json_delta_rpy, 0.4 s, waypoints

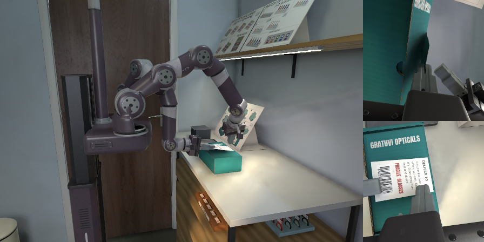R 543 -36 1019, 12 53 -84, 99 2 15, 0. L 455 -7 982, 98 6 -18, 18 1 98, 0. Base. Camera 62 -1061 1363, 21 95 -22, 98 -22 0

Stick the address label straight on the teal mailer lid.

{"right": {"position": {"x": 0.5, "y": 21.5, "z": -39.4}, "rotation": {"roll": 0.2, "pitch": 1.2, "yaw": 0.0}}, "left": {"position": {"x": -0.5, "y": -0.5, "z": -5.4}, "rotation": {"roll": 0.0, "pitch": 0.1, "yaw": 0.0}, "grip": 0.02}}
